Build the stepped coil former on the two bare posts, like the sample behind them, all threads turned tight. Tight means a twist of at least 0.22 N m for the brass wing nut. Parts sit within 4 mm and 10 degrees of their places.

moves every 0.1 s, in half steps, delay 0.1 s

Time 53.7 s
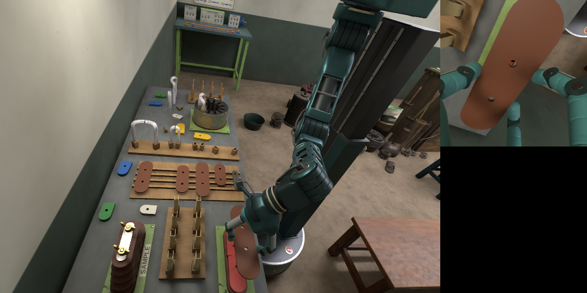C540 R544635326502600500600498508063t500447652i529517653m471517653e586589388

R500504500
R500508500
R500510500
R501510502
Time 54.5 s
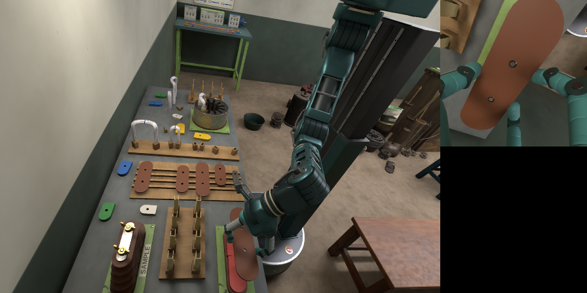C540 R544639326502600500600498507063t500447652i529517653m471517653e586589388

hold
hold
R501510502
R501520502
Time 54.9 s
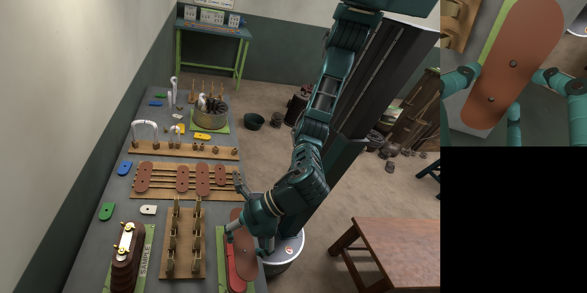C540 R544639326502600500600498507063t500447652i529517653m471517653e586589388

R501522502
R500518500
R500514500
R500510500
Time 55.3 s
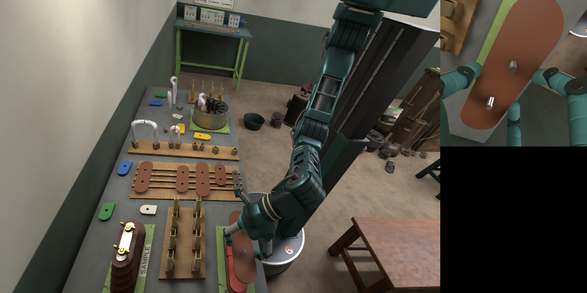C540 R544644326502600500600498507063t500447652i529517653m471517653e586590388

hold
hold
hold
R500512500
